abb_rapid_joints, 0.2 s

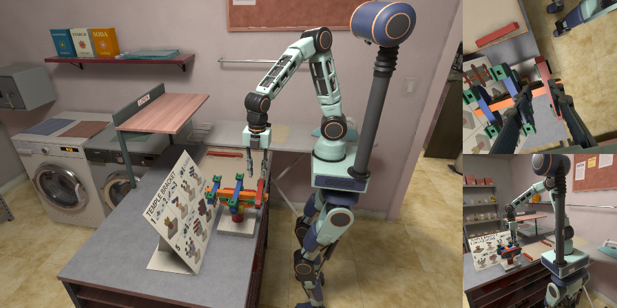R joints 3 15 54 114 -14 58 -30, 318 284 250, -1 1 -100, -100 5 1, 34. Torso joints 430. Base. Camera 182 1160 844, 22 -84 -50, -97 -24 -3
MoveAbsJ [3.5,15.2,54.3,113.8,-13.8,57.8,-30.1], vmax, fine, tool0;
g_MoveTo 34.0;
Set_torso [430.3];
Set_base [0.0,0.0,0.0];

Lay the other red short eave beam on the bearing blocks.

MoveAbsJ [8.5,12.6,50.2,114.3,-11.2,58.2,-26.5], vmax, fine, tool0;
Set_base [0.2,0.0,0.0];
